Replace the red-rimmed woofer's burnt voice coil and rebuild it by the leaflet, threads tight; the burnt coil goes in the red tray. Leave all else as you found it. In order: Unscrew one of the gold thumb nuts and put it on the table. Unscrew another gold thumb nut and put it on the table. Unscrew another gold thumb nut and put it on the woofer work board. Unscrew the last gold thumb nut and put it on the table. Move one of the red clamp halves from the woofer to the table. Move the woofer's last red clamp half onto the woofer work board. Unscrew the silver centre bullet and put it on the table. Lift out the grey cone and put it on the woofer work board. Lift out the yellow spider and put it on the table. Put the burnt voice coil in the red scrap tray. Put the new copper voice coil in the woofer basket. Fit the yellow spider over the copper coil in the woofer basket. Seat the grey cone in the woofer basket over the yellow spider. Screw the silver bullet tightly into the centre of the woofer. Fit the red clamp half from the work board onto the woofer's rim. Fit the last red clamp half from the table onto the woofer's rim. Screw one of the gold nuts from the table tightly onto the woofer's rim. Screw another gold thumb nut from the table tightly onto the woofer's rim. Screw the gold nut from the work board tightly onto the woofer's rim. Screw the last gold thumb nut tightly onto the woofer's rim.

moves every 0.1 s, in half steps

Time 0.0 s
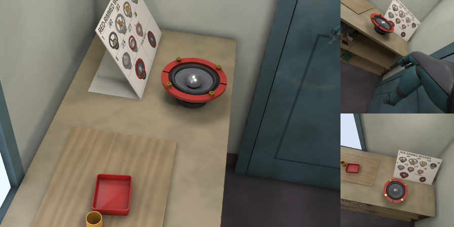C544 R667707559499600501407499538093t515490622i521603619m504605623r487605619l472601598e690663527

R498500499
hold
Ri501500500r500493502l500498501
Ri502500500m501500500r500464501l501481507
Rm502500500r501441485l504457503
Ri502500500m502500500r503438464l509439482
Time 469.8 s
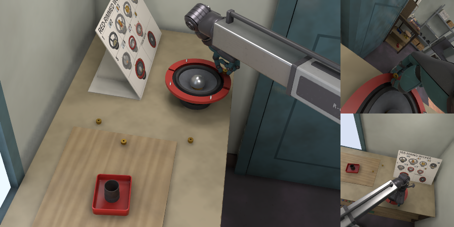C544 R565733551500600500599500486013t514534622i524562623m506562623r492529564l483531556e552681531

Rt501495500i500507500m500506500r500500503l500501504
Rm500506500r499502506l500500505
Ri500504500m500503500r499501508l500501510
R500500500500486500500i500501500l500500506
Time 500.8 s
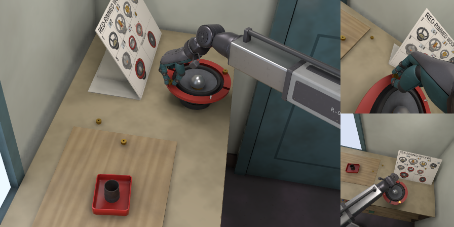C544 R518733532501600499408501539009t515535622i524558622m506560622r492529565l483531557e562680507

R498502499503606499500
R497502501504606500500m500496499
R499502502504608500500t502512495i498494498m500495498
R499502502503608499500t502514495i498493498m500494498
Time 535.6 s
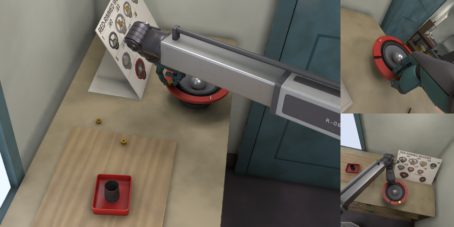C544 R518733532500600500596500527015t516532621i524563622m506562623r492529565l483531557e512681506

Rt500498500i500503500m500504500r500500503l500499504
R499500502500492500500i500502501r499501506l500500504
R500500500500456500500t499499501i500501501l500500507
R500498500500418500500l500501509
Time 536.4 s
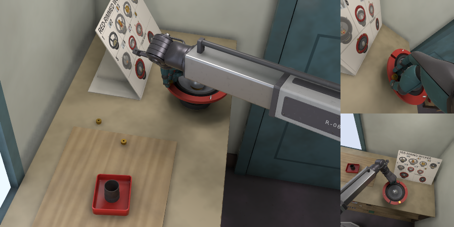C544 R518733532501600499537501593023t515529622i524566623m506567623r491531574l482532567e531680491

R503500499499394502500l500501502
R500500500501394503500r500500502l500501502
R500498500501392503500
R502498501498394504500r500500501l501500501
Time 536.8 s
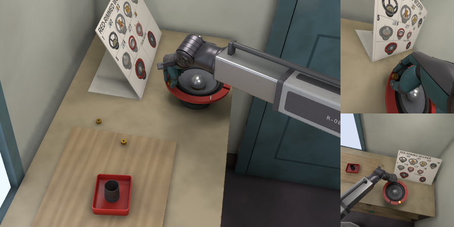C544 R518733532502600499468501595023t515529622i524566623m506567623r492532577l481532569e551680492

R503498504498396504500l501500501
R501498503498394504500
R499500502498394504500l500500501
R498500504496394503500
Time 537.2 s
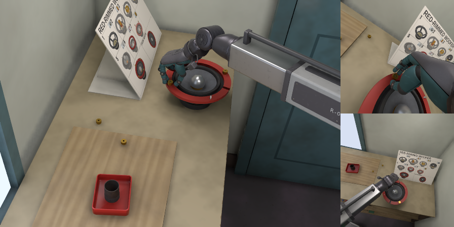C544 R518733532501600501406501535023t515529622i524566623m506567623r492532578l482532570e562680507

R498500504497392501500
R499500502496392503500
R499502502495396502500
R498502504496394500500
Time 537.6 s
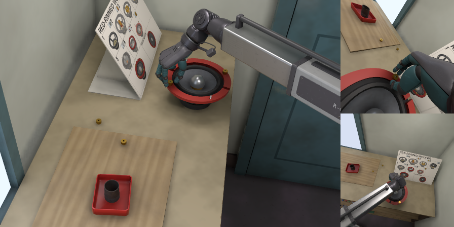C544 R518733532500600501406501467023t515529622i524566623m506567623r492532578l482532570e557680527

R498502504498392499500
R498500504498402499500
R499498502496438498500
R499498502496478498500
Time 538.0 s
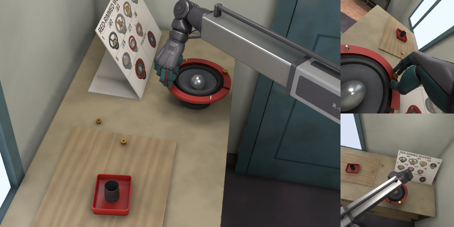C544 R518733533500600501454501411023t515529622i524566623m506567623r492532578l482532570e543680539

R500500500
hold
Rt500502500i500497500m500498500
Rt500505500i500494499m500495500
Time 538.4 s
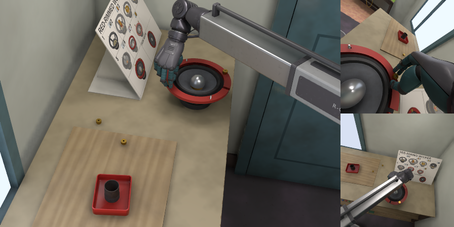C544 R518733533500600500456500410022t515529622i524566623m506566623r492532578l482532570e543681540

Ri500494499
Rt500505500i500495499m500495500
Rt500501499i500501500m500499499
Rt501507497i499498500m500496498r500499498l501500499
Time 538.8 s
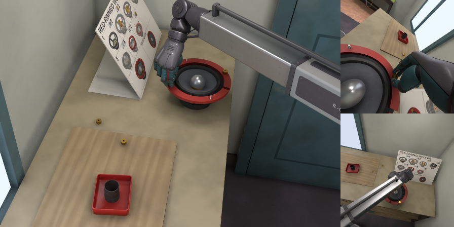C544 R518733533500600500456500410012t515534622i524561622m506562623r492532578l482532570e543681540

Rt502515494i499494499m500493497r500499496l502499496
Rt502517493i499492498m500492496
R498498499500506500500r500499496l502499496
R498498499500542500500t502516494i498492498m499490497r500499496l502499496
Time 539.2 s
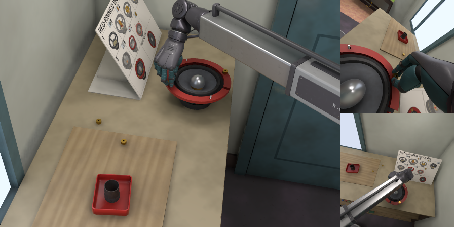C544 R518733533500600500454500411009t515536621i524560622m506560622r492531575l483531566e543681540

R499498497502580501500m499491497r500499496l501499496
R501498498502598501500t501514495i498493498m499493498r500499496l501499496
R501498498502600501500t501517493i499492498m500493497r500499496l501500497
R501498498502602501500t502519492i499491497m500492496r500499496l501500497
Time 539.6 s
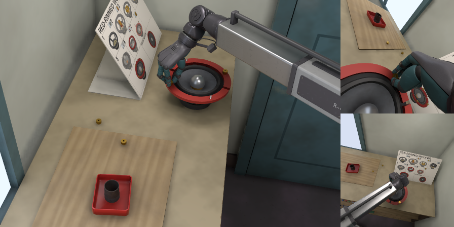C544 R518733533501600500409501459008t515536621i523560622m505559622r492529570l484530561e557680528

R498498499502602501500t502520491m500491495r500499496
R498498499502600501500t503519492m500490496r500499496l500500498
R498498499502600501500r500500496
R498498499503600499500
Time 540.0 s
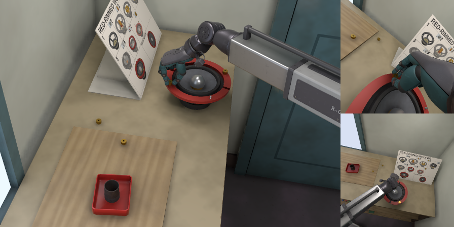C544 R518733532501600499403501524008t514536621i524559622m506560622r492528567l484530558e562680509

R498498499504600500500t503519492r500500497l500501499
R498498499504600500500
R498498499504600497500
R499498502504602497500t504519492m499489495r499501498
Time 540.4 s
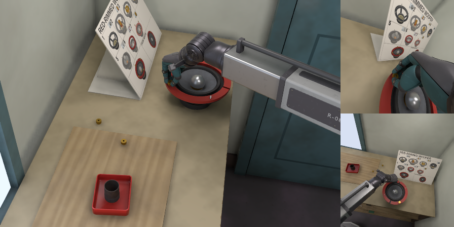C544 R518733532500600498454501589008t514537621i524559622m506560623r492528565l483531557e553680493

R499498502504602497500
R499498502504604497500
R498498504503604499500
R499498502501600498500
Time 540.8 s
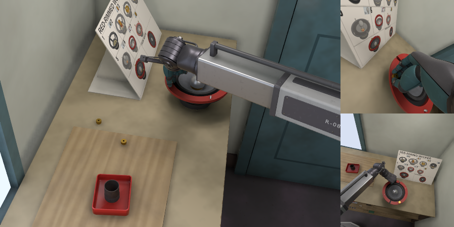C544 R518733532499600500519501598008t514537621i524559622m506560623r492529564l483531556e535680490

R501498503501594498500t504515494i498493498m500491496r500500499
R501498503501560498500t502505499i499498500m500497499
R502498501499520497500t502500500i500501500m500501500r499500500
Rt502500500i500502500r499500500
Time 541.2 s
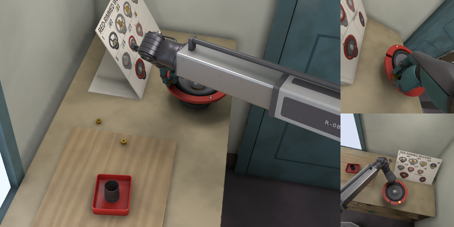C544 R518733532500600500567500574010t511535622i524560622m506561623r492529564l483531556e523681494

R500500500i500501500m500501500r500500499
Rt501500499i500502500m500501500r500500499
Rt501498499i500503499m500503500
Rt502497499i501505499m500504500
Rt502497499i500503499
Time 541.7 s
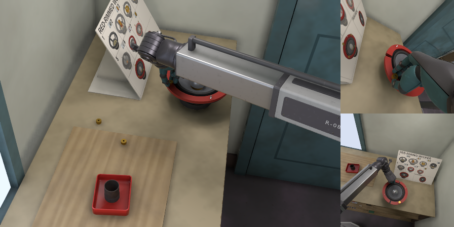C544 R518733532500600500567500574015t513533621i524563623m506563623r492529565l483531556e523681495

Rt501497500i500501499r500500502l500500502
Rt501498501i499501501m500501500r500500505l500499505
Rt501498501r500501509l500500506
Rl500501510
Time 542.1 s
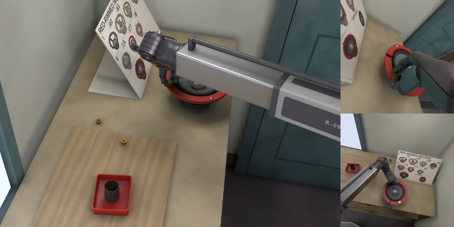C544 R518733532500600500567500574021t514530621i524565623m506566623r492529568l482530559e523681495

Rr500502506
Rr499502505l500502507
R500496500i500501500l500501504
R496476498500498500500
